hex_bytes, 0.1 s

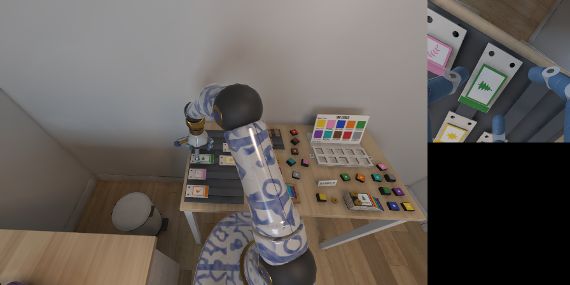R -68 692 496, 1 100 0, 4 0 100, 81, tips 0 -49 147, 42 24 146, -42 24 147. Base. Camera 743, 0 78 62, 100 0 0

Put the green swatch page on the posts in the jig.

7FB80285880080080067E800800800800800800800800800800800800
